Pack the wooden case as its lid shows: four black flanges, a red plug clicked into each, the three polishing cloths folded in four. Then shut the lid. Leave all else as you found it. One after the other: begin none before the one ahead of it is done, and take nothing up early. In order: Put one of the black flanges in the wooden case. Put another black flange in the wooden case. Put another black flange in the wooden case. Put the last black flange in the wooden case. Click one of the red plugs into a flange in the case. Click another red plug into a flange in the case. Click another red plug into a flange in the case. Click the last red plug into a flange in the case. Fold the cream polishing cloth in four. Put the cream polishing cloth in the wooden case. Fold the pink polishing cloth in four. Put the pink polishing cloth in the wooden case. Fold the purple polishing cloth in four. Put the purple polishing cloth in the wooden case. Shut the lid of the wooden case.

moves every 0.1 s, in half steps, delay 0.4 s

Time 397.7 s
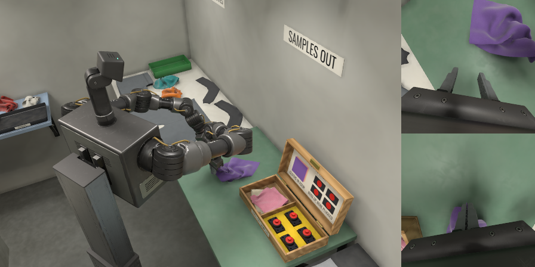C538 R486830587498599511436490576002e518735533 L490823631542591500461517409046e405735625

hold
R496500499
R492500499500502502500
R484500497
R477502494502504502500
R467502492501506504500
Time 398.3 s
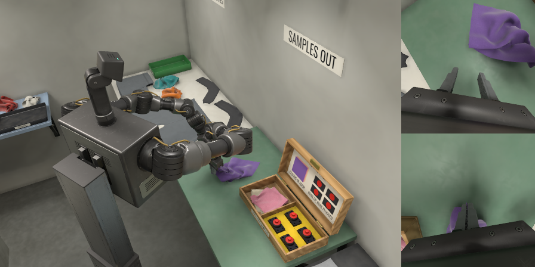C538 R486830587498599511436490576002e518735534 L491823631542591499461517409046e405735624

R461502491501506504500
R457504493499506506500e488506508
R453506492499508506500
R452510494497510506500
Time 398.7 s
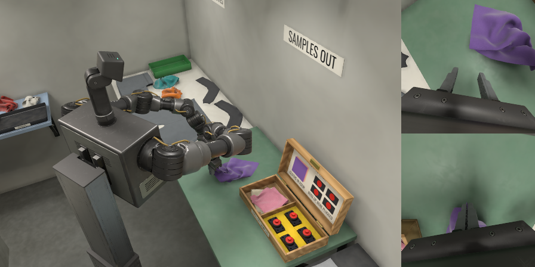C538 R481830586496599512439489578002e517737533 L491823631542591499461517409046e405735624

R452514494497510506500
R456514495497510506500
R460514495497510506500
R466512496497508506500
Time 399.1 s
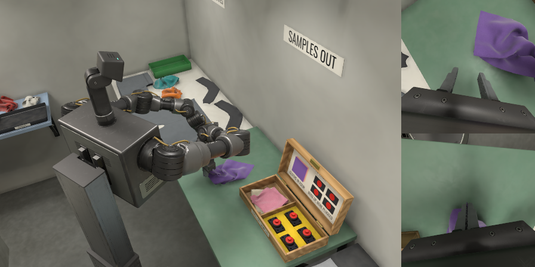C538 R473831585493599511443487581002e514739535 L491823631542591499461517409046e405735624

R474510498497506504500
R480506499500504502500
R488504498500504502500
R494502499
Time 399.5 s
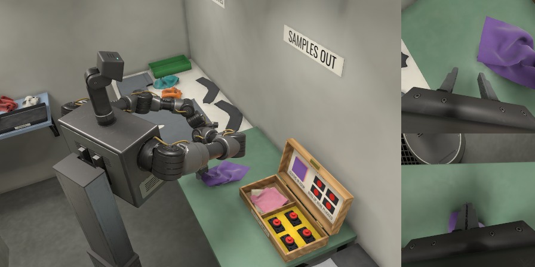C538 R465834584490599509449487585002e510743537 L491823631542591499461517409046e405735624

hold
hold
hold
R500498500500500500538
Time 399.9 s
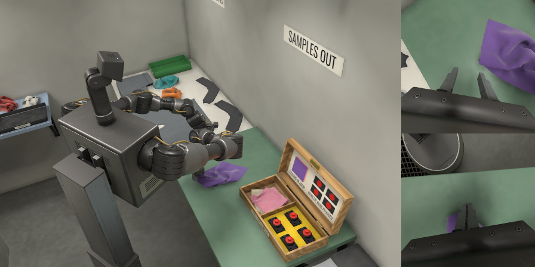C538 R461835584489599509452487586002e509744537 L491823631542591499461517409046e405735624

hold
hold
hold
hold
hold
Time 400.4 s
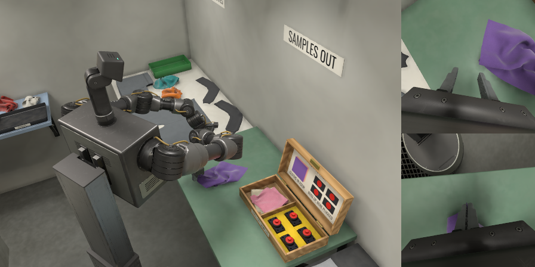C538 R461835584489599509452487586011e509744537 L491823631542591499461517409046e405735624

hold
hold
R502494500500500498500 L498496500
R504486501500500498505 L496492499502502500500
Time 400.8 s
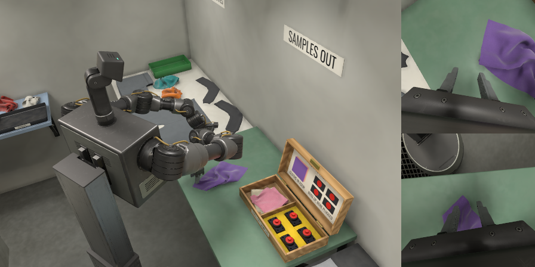C538 R461835584489599509452487587040e509744537 L491823631542591499461517409046e405735624

R508470501501500496500 L492484501506504501500
R514458502501502494506 L488476502508508503500
R530452505503504492500 L483470505507510505500e491466519
R547452510503504492500 L483468505509514506500
R566456515503504492500 L483468505509516506500
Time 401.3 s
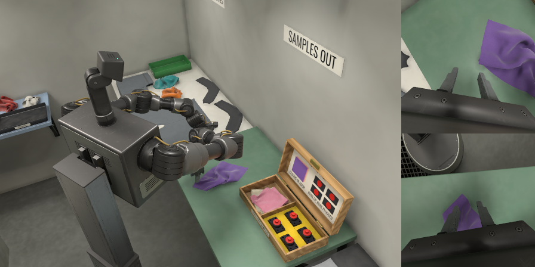C538 R462832584490599509451487587045e509742538 L490822631542591500460519410046e404734625

R578462519504504490500 L483468505509516506500
R582466522504506490500 L483468507509516506500
R582466520504506490500 L483468505511516506500
R580464519504504490500 L481468505511516506500
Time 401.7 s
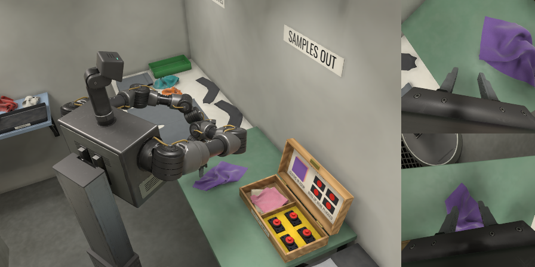C538 R473822586497599512453488588046e515735537 L486814632539592502450523416046e403728629

R580466519504504490500 L483470505509516506500
R580468521504506490500 L483470505509518506500
R581470524501508492500 L483472503509518506500
R581474524501508496500 L485474504507518505500
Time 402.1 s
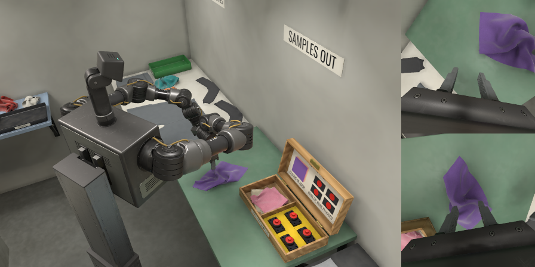C538 R488815590503599514456488589046e521728534 L483809633536593505441527424046e401721632

R583476526500510498500 L486476502508518503500
R579480525498510498500 L486476502508518503500
R575480527498510498500 L486478500506518503500
R563484523500508498500 L490480500506516503500
